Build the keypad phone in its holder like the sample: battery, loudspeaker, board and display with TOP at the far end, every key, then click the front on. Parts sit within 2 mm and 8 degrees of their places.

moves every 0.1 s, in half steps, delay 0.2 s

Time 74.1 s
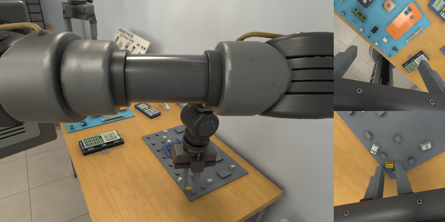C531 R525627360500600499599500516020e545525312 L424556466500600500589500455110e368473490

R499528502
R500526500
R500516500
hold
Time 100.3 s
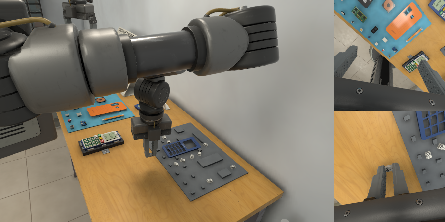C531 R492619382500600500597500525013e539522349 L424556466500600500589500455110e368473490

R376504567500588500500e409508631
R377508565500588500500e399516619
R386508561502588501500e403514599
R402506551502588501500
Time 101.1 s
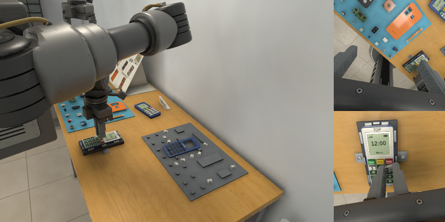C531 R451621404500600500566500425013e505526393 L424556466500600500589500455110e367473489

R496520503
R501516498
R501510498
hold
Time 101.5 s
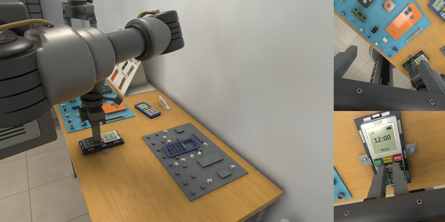C531 R446626407499600500551500414013e501531396 L424556466500600500589500455110e367473489

hold
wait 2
R502500501501500498505
hold
hold
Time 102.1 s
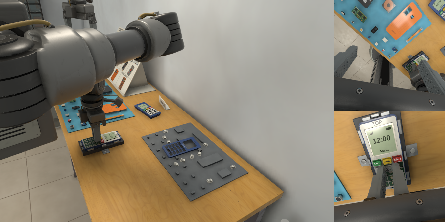C531 R446626407499600500551501414013e501532396 L424556466500600500589500455110e367473489

hold
R500496500
R500486500
R503476499500500500497
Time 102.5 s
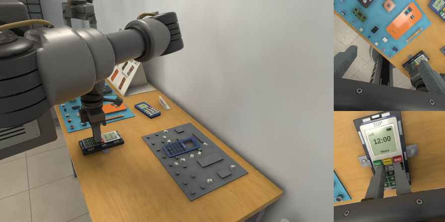C531 R447627407500600500551500414018e500532396 L424556466500600500589500455110e367473489

R517474497500494500500
R539480493500486500500
R564488490499476502500
R588494486499468502500
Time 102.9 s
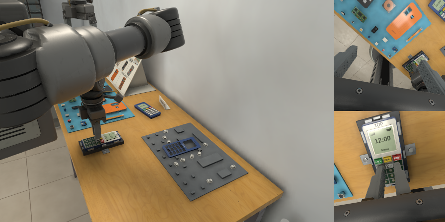C531 R448623407500600501552500415015e502529396 L424556466500600500589500455110e367473489

R612494483500464500500
R632492479500464500500e593474406
R639492479500464500500
R641494479500464500500
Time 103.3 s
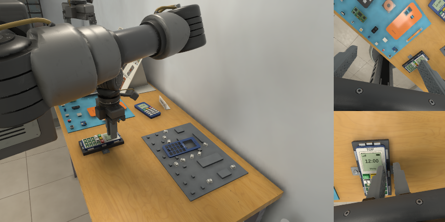C531 R464621404499600500568501427015e515526385 L424556466500600500589500455110e367473489

R641500479501464498500
R641502478501464498500
R641506479500462500500
R641508479500462500500e535492419
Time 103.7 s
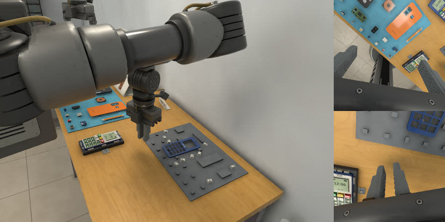C531 R492620400499600500584501445015e531522364 L424556466500600500589500455110e368473490

R624512482500462500500e525494437
R605516484501464498500e515498456
R575528489501470498500
R556536492501478498500
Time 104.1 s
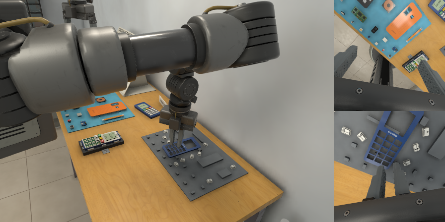C531 R519621396499600500595501468015e539521347 L424556466500600500589500455110e368473490

R529526497500488500500
hold
R500500500
hold
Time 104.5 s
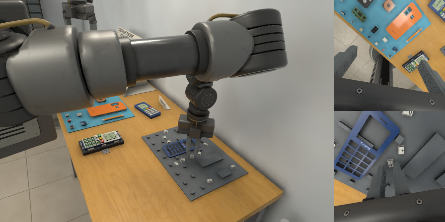C531 R531627394499600500599501483015e540524344 L424556466500600500589500455110e367473490

hold
hold
R502514501501502498500
R502528501501506498500
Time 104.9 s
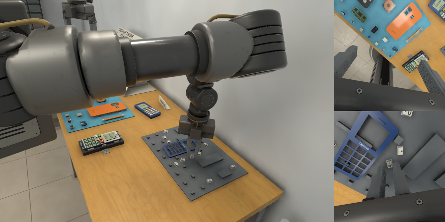C531 R531627394499600500599501483015e540524344 L424556466500600500589500455110e368473490

R500528500
R500516500
hold
R498502499500500500497
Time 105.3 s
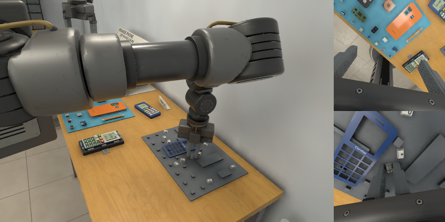C531 R531631395500600500598500481015e540527345 L424556466500600500589500455110e368473490

hold
hold
R500500500500500500497
hold
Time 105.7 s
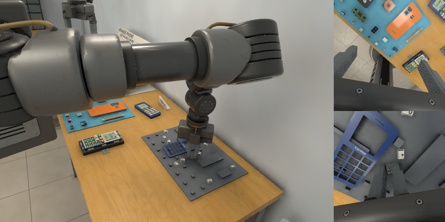C531 R531632395500600500598500481012e540527345 L424556466500600500589500455110e368473490

R500498500500500500497
hold
hold
R500498500
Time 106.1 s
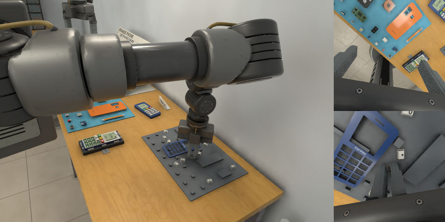C531 R531632395500600500598500481008e540527345 L424556466500600500589500455110e368473490

R500486500
R498468499500504500500
R483454503500518500500
R465448507500534500500
R442460509500558500500
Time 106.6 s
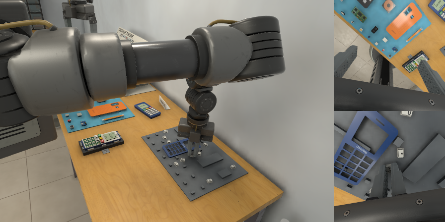C531 R531629395500600500598500480008e540525344 L425556466500600500589500455110e368473490

R424472513500576500500e492492525
R398486515499586502500e483502547
R382490521499588502500
R370494522499588502500
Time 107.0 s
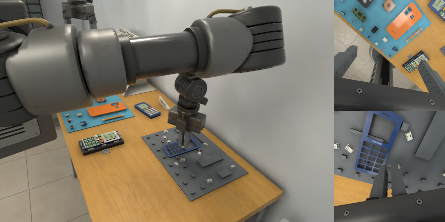C531 R520621396500600501585500447008e539522346 L424556466500600500589500455110e368473490

R372492522500588500500
R371496520500588500500
R370498522500590500500e437494602
R373502521499590502500e425486603
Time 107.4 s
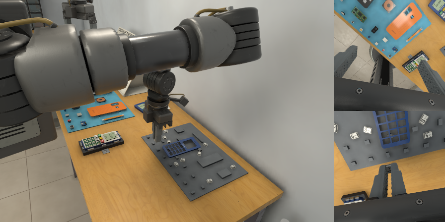C531 R497619400500600501541501409008e534524360 L424556466500600500589500455110e368473490

R373504521499590502500e418496600
R371508520499590502500e412516594
R373506521500588500500
R388506517500588500500
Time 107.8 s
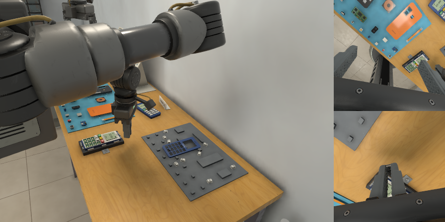C531 R471620404500600501481501402008e520524380 L424557466500600500589500455110e368473490

R405506515502586501500e421508559
R432510510502572501500e434494543
R452518507500554500500e451498531
R473522504499530502500
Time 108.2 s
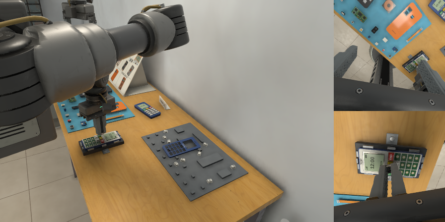C531 R448621408501600501429501429008e502527395 L424556466500600500589500455110e368473490

R490522502499512502500
R500516500
R501512498
hold
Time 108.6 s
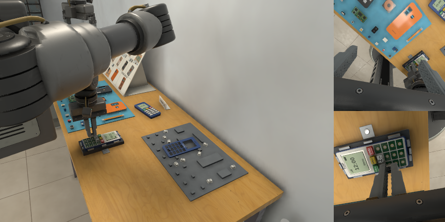C531 R442625409501600500414501449008e495528400 L424556466500600500589500455110e368473490

R500502500
hold
hold
hold
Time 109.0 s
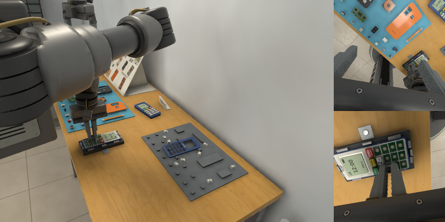C531 R442626409500600500414500449008e495530400 L424556466500600500589500455110e367473490

R501502498
R499502497500500500506
hold
hold
hold
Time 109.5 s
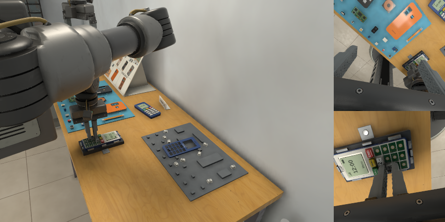C531 R442627409500600500414500449010e495530399 L424556466500600500589500455110e367473490

R500498500
R500486500
R503474499500498500505
R516474495500486500500
R533480488500472500500
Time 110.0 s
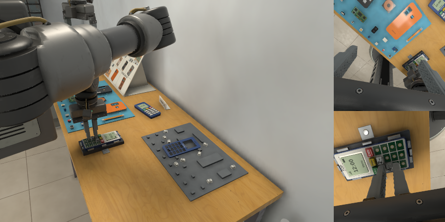C531 R442625409500600500414500449014e495530400 L424556466500600500589500455110e367473490

R557488480500454500500
R578492475500442500500
R599494468500432500500
R616492462500430500500e599474416
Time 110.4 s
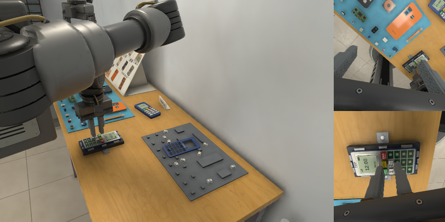C531 R449621406500600500427500431019e501525396 L424556466500600500589500455110e367473490

R626492459500430500500e599472402
R626494456500432500500
R627498457501430498500
R625504458501430498500
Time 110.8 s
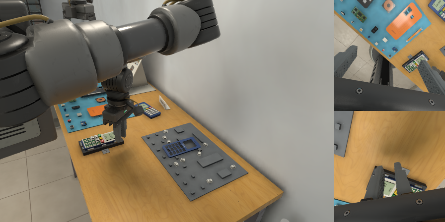C531 R472620399500600500467500406019e519521380 L424556466500600500589500455110e367473490

R626506459500430500500
R622510459500430500500
R608512463501430498500e538496407
R591518470501432498500e524498431
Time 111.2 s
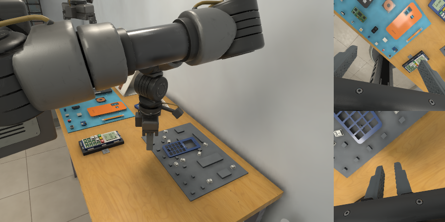C531 R494620392500600501507501400019e534520357 L424556466500600500589500455110e368473490

R567526478501444498500
R551534483498458499500
R527526491500476500500
hold
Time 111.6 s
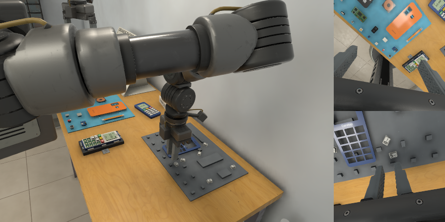C531 R513624385499600501549501413019e540520342 L424556466500600500589500455110e367473490

R500502500501498498500
hold
hold
R500514500500506500500
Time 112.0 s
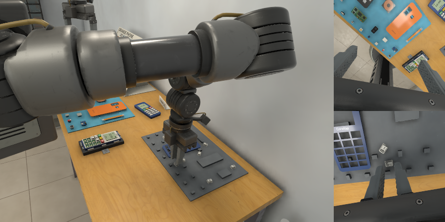C531 R517627384500600501558501419019e541522340 L425556466500600500589500455110e367473490

R502526501500512500500
R502526501
R501514503
hold
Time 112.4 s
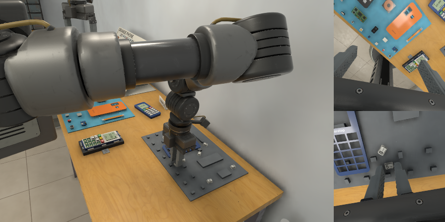C531 R517631384500600501554500416019e541525341 L424556466500600500589500455110e367473490

R498502499500500500497
hold
hold
hold
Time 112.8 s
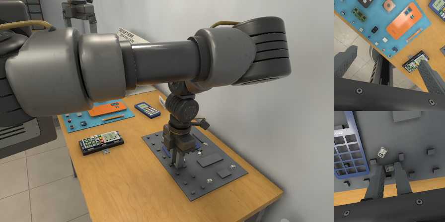C531 R517632384500600501554500416019e541526341 L424556466500600500589500455110e367473490

R500498500500500500497
hold
R500500500500500500497
R500500500
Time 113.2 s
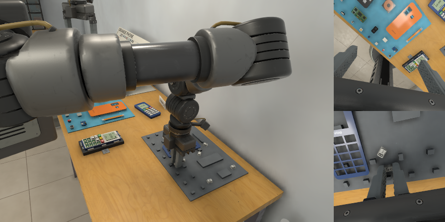C531 R517632384500600501554501416013e541526341 L424556466500600500589500455110e367473490

R500498500
R500484500
R497468501
R484454505
R466450510
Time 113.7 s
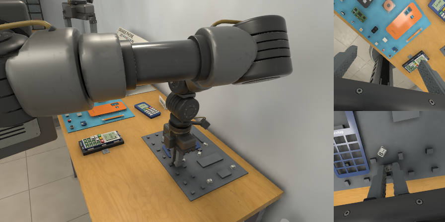C531 R517630384500600501554501416013e541525341 L425556466500600500589500455110e367473490

R443458516
R427472521500502500500e478478556
R403484527e468486580
R387488532e456492599
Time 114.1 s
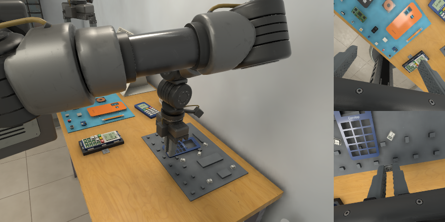C531 R509621387500600501554501416013e540519343 L424556466500600500589500455110e368473490

R377492534499502502500e448500606
R376494536e438502610
R377498534e426506610
R376502536e415510609
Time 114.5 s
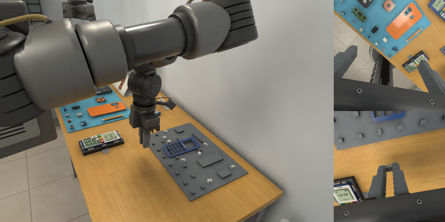C531 R490619392500600501553501415013e532517362 L424556466500600500589500455110e368473490

R377506534500502500500e406514605
R379508535e402516596
R393508529e412516576
R410508524e423514559
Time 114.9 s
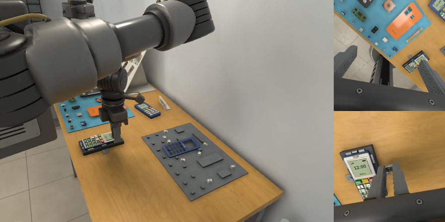C531 R465620399500600500552500415013e515519383 L424556466500600500589500455110e368473490

R433512517
R453516514502502501500
R474522507
R490522502
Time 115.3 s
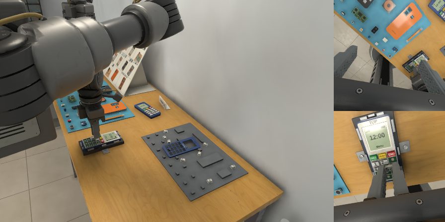C531 R447621404500600500552500414013e499522396 L424556466500600500589500455110e368473490

R500518500
R503514499
hold
hold
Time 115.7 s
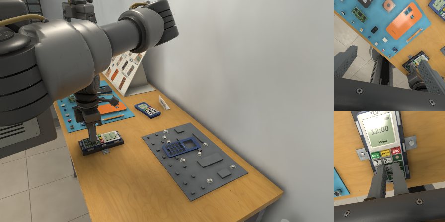C531 R444626405500600501551501414013e496526399 L424556466500600500589500455110e368473490

hold
hold
R500500500500500500506
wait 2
R498500499
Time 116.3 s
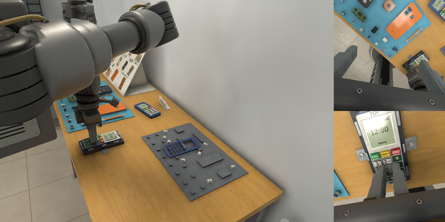C531 R444626405500600501551501414013e496527399 L424556466500600500589500455110e368473490

R498498499
R500488500
R504476502
R516474504
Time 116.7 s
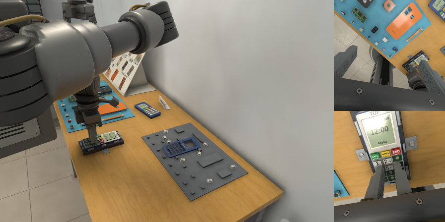C531 R443626405500600501551501414019e496527399 L424556466500600500589500455110e368473490

R535480506500498500500
R559486512500496500500
R579490517
R600492524500496500500
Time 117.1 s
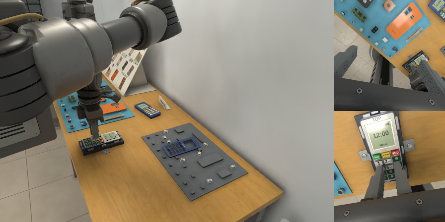C531 R446622406500600501551501414019e499523397 L424556466500600500589500455110e368473490

R618492528500496500500e569478439
R626494530500496500500
R629498529500496500500
R627504529500496500500
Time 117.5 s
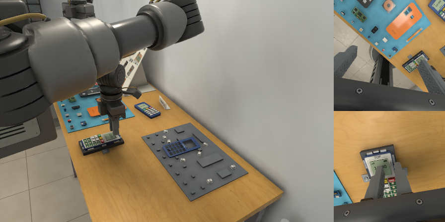C531 R465620410500600501554501416019e512520387 L424556466500600500589500455110e368473490

R624508529500496500500
R611514525501496498500
R593518520501496498500
R571528516501496498500e509514491
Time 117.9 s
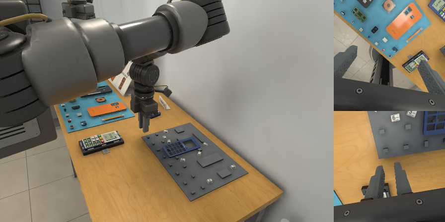C531 R490621416499600500556501417019e523519375 L424556466500600500589500455110e367473490

R550534512
R526528506
R510512503
hold
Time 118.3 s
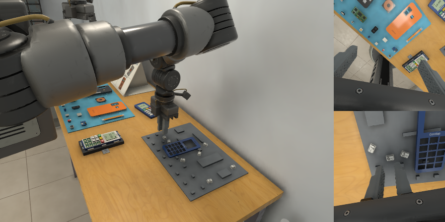C531 R505625419499600501558501418019e526522372 L424556466500600500589500455110e368473490

hold
hold
hold
R500500500500504500504
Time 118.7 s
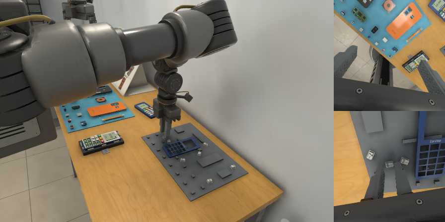C531 R507627420500600501558501418019e526523372 L424556466500600500589500455110e368473490

R500502500500510500500
R498506499
R498508499
R500508500
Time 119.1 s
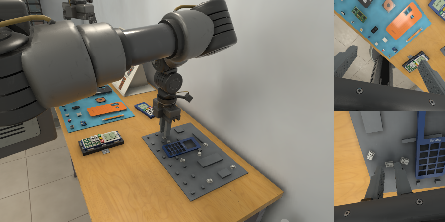C531 R507627420500600501555501417020e526523372 L424556466500600500589500455110e368473490

R500508500
hold
hold
hold
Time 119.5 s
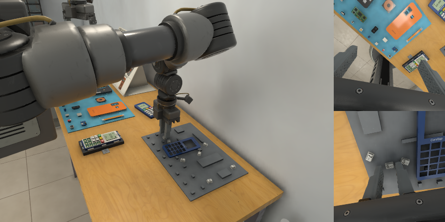C531 R507629420500600501554501416023e526525372 L424556466500600500589500455110e368473490

R500500500500502500497
hold
hold
hold
hold
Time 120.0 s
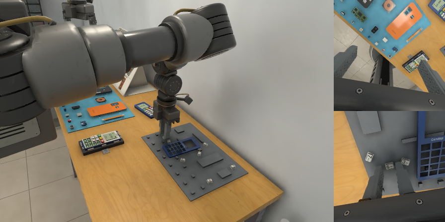C531 R507629420500600501553501416023e526525372 L424556466500600500589500455110e368473490

hold
R500502500
R500508500
R500514500500500500497
R501512498500500500497
R501508498500500500497
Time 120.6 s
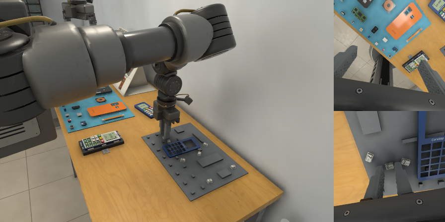C531 R507630420500600501554501416020e526525373 L424556466500600500589500455110e368473490

hold
hold
hold
hold
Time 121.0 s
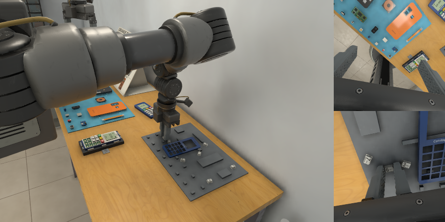C531 R507632420500600501554501416017e526527373 L424556466500600500589500455110e368473490

hold
R500500500500500500497
hold
R500500500500500500497
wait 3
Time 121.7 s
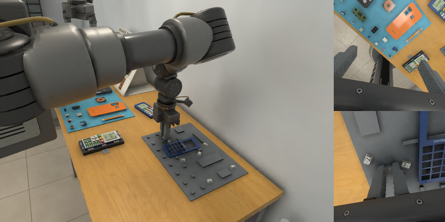C531 R507632420500600501554501416013e526527373 L424556466500600500589500455110e368473490

R500490500
R500476500
R490460497
R477450493
R455452486
R436464481
